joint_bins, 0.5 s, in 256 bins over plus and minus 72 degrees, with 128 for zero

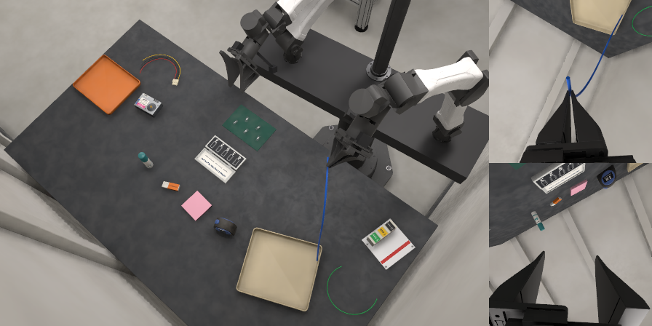R joints -21 -51 157 0 73 29, 345 -331 1016, 97 -4 -26, 18 83 53, 75. L joints 31 11 59 51 114 47, 483 88 1205, 88 -5 -48, -21 85 -48, 3. Camera 879 232 2269, -24 -29 -93, -57 81 -10

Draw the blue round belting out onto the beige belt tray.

128 128 128 128 128 128 255 124 146 114 118 126 115 0
